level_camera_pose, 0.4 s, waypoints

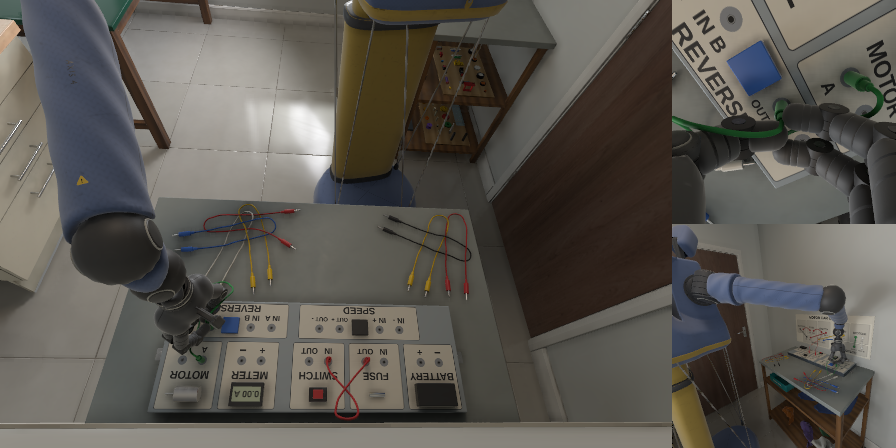R -222 732 187, -1 100 0, -53 0 -85, 0, tips 0 -9 156, 15 8 159, -15 2 158. Base. Camera 793, 7 86 51, 100 -8 0
R444683297499600500447500415000t500500500i500500500m500500500 B500500500

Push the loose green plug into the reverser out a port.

R444686297499600501447500415000t500507497i500491496m500496498
